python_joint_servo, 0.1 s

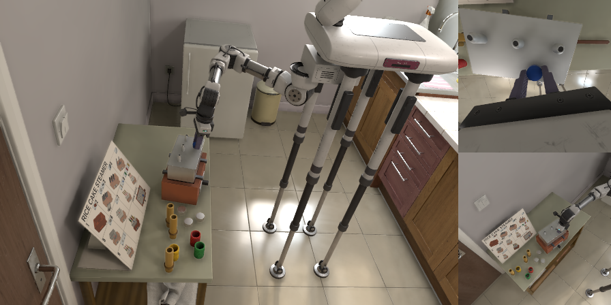R joints 34 98 -89 116 89 -84 73, 676 185 211, 16 3 -99, 17 -99 0, 30. Torso joints 673. Base. Camera 715 1347 1113, -12 -77 -62, -99 6 12
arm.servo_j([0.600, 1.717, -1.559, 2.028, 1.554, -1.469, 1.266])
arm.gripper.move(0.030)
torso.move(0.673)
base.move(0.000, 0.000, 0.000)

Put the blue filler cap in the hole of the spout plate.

arm.servo_j([0.624, 1.728, -1.582, 2.104, 1.451, -1.416, 1.334])
arm.gripper.move(0.020)
